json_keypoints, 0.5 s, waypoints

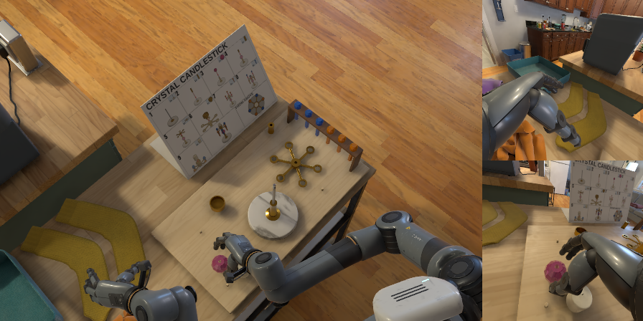R 482 159 860, 11 42 -90, 97 -25 1, 63, tips 17 7 124, 27 86 125, 6 86 125, -13 40 67. L 539 421 1017, 67 -19 -71, -27 -96 0, 96, tips 17 13 122, 29 -106 123, 6 -107 125, -18 -107 121. Camera 67 270 2229, 43 -20 -88, -48 -88 -4
{"right": {"points": [467.8, 108.8, 968.2, 441.3, 169.7, 860.0, 521.8, 148.9, 860.5], "thumb": [16.7, 6.7, 123.8], "index": [27.1, 86.2, 124.7], "middle": [5.6, 86.4, 124.8], "ring": [-13.1, 40.4, 66.6]}, "left": {"points": [458.6, 444.1, 1103.1, 523.5, 365.7, 1017.0, 555.3, 477.2, 1017.6], "thumb": [16.9, 12.6, 122.0], "index": [29.1, -106.0, 123.5], "middle": [5.6, -106.9, 124.6], "ring": [-18.0, -107.0, 121.0]}}

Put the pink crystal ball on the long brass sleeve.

{"right": {"points": [469.4, 115.6, 951.6, 448.3, 175.3, 843.5, 518.2, 157.2, 844.0], "thumb": [16.7, 8.2, 123.8], "index": [26.7, 76.5, 124.7], "middle": [5.6, 76.4, 124.8], "ring": [-13.1, 40.4, 66.7]}, "left": {"points": [458.4, 443.8, 1103.2, 523.3, 365.3, 1017.2, 555.1, 476.9, 1017.8]}}
